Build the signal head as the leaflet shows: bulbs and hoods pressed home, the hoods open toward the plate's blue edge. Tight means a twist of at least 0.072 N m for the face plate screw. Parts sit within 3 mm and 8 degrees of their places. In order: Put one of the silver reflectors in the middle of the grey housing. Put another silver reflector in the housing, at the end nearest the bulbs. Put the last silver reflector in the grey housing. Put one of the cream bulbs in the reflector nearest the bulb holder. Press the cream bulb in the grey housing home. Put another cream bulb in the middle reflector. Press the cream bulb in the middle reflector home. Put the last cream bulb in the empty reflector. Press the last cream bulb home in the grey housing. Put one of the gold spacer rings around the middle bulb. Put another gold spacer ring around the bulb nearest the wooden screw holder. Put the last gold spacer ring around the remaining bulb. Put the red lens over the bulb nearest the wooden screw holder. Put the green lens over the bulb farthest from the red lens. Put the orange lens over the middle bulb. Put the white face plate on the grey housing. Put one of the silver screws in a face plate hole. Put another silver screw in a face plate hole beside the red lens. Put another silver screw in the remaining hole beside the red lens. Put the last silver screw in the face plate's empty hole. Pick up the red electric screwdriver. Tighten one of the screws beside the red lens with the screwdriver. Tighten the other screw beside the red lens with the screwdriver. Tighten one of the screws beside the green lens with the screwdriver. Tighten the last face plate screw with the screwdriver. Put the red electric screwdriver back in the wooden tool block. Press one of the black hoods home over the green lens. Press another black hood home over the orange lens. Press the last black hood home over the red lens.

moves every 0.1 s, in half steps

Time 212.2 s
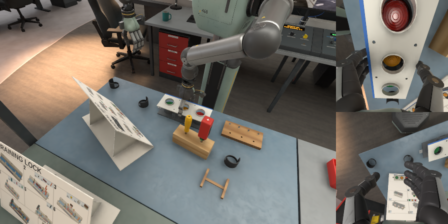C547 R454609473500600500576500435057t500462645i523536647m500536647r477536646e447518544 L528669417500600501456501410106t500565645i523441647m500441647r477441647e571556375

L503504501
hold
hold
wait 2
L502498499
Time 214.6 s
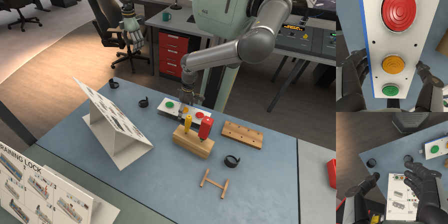C547 R454609473500600500576500435057t500462645i523536647m500536647r477536646e447518544 L528677418499600499456499410106t500565645i523441647m500441647r477441647e569559376

hold
L503502501t500487502i500506501m500506501r500507501
Lt500499500i500500501m500500501r500499500
L503502501t500501500i500499500m500499500
Lr500499500
L503500501t500500501i500499500m500499500r500499500
L503496501t500500501
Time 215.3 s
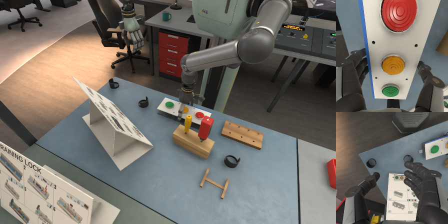C547 R454609473500600500576500435057t500462645i523536647m500536647r477536646e447518544 L528677418499600499456499410110t500568645i523440647m500440647r477439646e569560376

L503484501t500504500i500495500m500495500r500495500
L503472501t500507500i500492500m500492500r500491500
L502452499t500509499i500489500m500489500r500489500
L502438499502500499500t500506500i500491500m500491500r500491500
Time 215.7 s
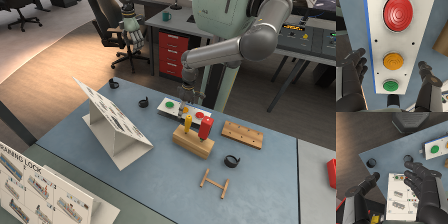C547 R454609473500600500576500435057t500462645i523536647m500536647r477536646e447518544 L528671418499600499456499410125t500574645i523431647m500431647r477431646e570556375

L502440499t500502500
L503454501
L503474501
hold
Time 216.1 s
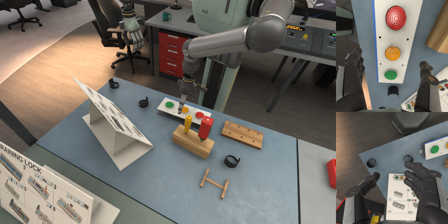C547 R454609473500600500576500435057t500462645i523536647m500536647r477536646e447518544 L528661418500600500456500410126t500576645i523426647m500426647r477426646e572550374

hold
hold
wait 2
L504500502
hold
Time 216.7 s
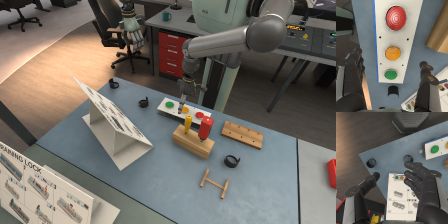C547 R454609473500600500576500435057t500462645i523536647m500536647r477536646e447518544 L528661418500600500456500410126t500576645i523426647m500426647r477426646e572550374

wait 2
Li500499499r500499499
Li500491496r500491496
Li500484492r500486493
Li500483491r500481489
Li500486492r500485491
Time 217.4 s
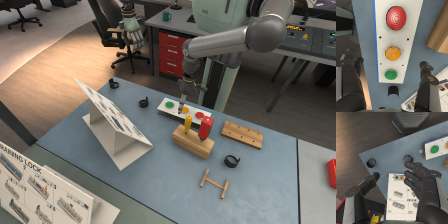C547 R454609473500600500576500435057t500462645i523536647m500536647r477536646e447518544 L528661418500600500456500410126t500576645i523412640m500426647r477413640e572550374

Li500487491r500487491
Li500490492r500491493
Li500493494r500493494
Li500496496
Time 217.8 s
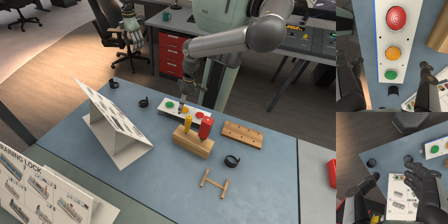C547 R454609473500600500576500435057t500462645i523536647m500536647r477536646e447518544 L528661418500600500456500410126t500576645i523401632m500426647r477401632e572550374

B498500504
B492499517
B485497534
B478495549
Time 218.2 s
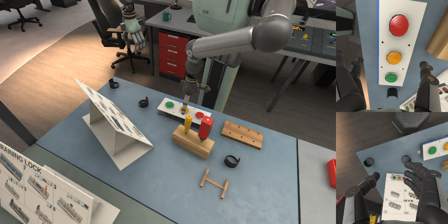C547 R457610469500600500579500439057t500462645i523536647m500536647r477536646e447519540 L534662418500600500461500408126t500576645i523398629m500426647r477398629e581550377

B474494559
B472494563
B474494560
B478495552
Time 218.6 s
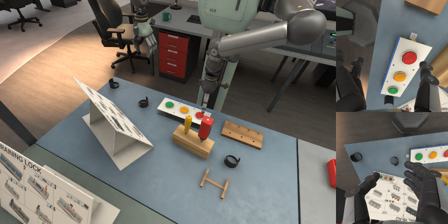C547 R473609458500600500589500454057t500462645i523536647m500536647r477536646e449518525 L558661422500600500479500402126t500576645i523398629m500426647r477398629e610550389

B484496538
B491498521
hold
hold
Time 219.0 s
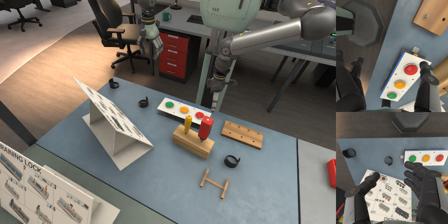C547 R479609454500600500592500461057t500462645i523536647m500536647r477536646e450518518 L566661424500600500486500401126t500576645i523398629m500426647r477398629e621550396

hold
hold
hold
L519498493t500498500m500502500
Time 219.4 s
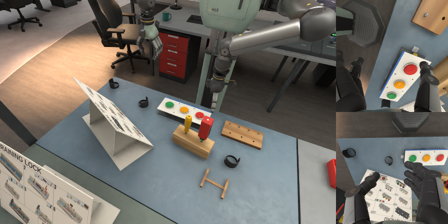C547 R479609454500600500592500461057t500462645i523536647m500536647r477536646e450518519 L566661424500600500486500401126t500576645i523398629m500426647r477398629e621550396

L535500477500498500500t500495500m500505500
L556502462500494500500t500492500m500508500
L572502449500494500500t500490500m500510500
L587502443500492500500t500489500m500511500e595492501
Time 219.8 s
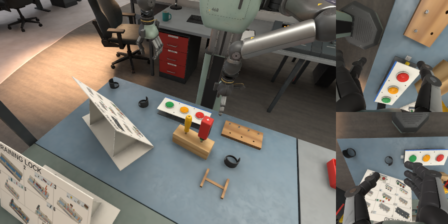C547 R478609454500600500592500461057t500462645i523536647m500536647r477536646e450518519 L577662416500600500489500401116t500568645i523398629m500434647r477398629e635549394

L595500437498490501500t500491500m500511500e607488508
L597500433498490501500t500493499m500510499e612506516
L597502433500488500500t500494499m500510499e612514524
L599506432500488500500t500494500m500511500
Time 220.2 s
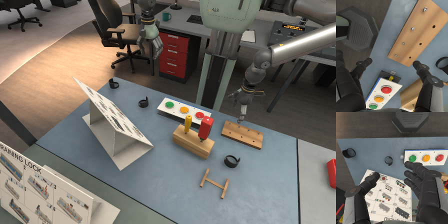C547 R479609454500600500592500461057t500462645i523536647m500536647r477536646e450519519 L598662402500600500497500400093t500559645i523398629m500447646r477398629e659549398

L597510433500490500500t500493500m500511497e591516532
Re501504494 L593516438499490498500t500492500m500512492e575522533
L587522443499490498500t500491500m500512488
L565532456t500491498m500511487
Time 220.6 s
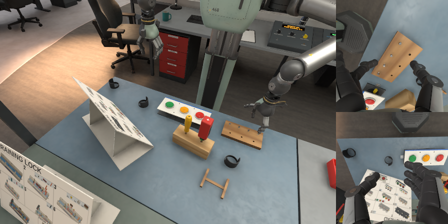C547 R479609454500600500592500461057t500462645i523536647m500536647r477536646e450519519 L618666387500600501505501400070t500551645i523398629m500463639r477398629e677553405

L541540472498496501500t500491495m500510491
L519540488t500491492m500510495
L506534498499498498500t500491490m500510499
L499518503t500491488m500510500
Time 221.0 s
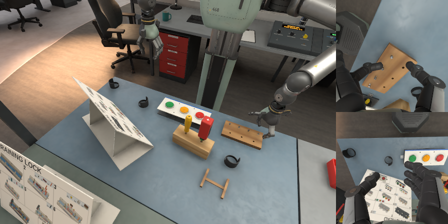C547 R479609454500600500592500461057t500462645i523536647m500536647r477536646e450519519 L624675384500600501507501400047t500539638i523398629m500475631r477398629e678556406

L498504501t500490491m500505500
Lt500491494m500505500
Lt500493498
Lt500494500
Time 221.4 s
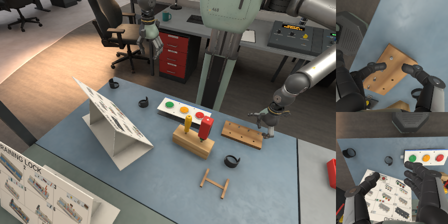C547 R479609454500600500592500461057t500462645i523536647m500536647r477536646e450519519 L624675383500600500507500400029t500529628i523398629m500482631r477398629e678557405

Lt500493501
Lt500494500
Lt500495500
Lt500496500
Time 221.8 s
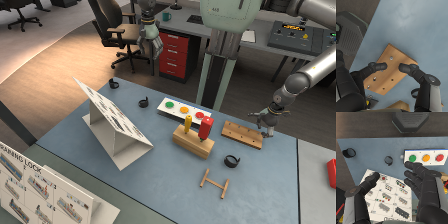C547 R479609454500600500592500461057t500462645i523536647m500536647r477536646e450519519 L624675383500600500507500400022t500522629i523398629m500483631r477398629e678557405

Lt500498499i500501501m500504498r500501501
Li500499500m500500499r500499500
Lt500498500m500499500
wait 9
L498498501
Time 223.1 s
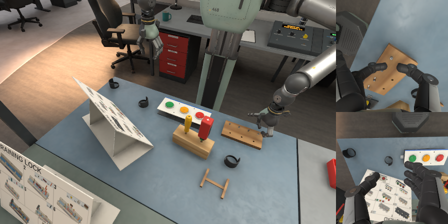C547 R479609454500600500592500461057t500462645i523536647m500536647r477536646e450519519 L624675383500600500507500400019t500519629i523397629m500483630r477397629e678557405

hold
hold
L499498503
hold
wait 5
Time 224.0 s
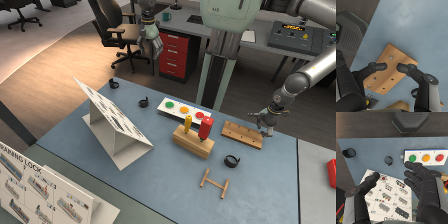C547 R479609454500600500592500461057t500462645i523536647m500536647r477536646e450519519 L624675383500600500507500400019t500519629i523397629m500483630r477397629e677557405

L502512503
L504526507e498524501
L503532505
L502530503
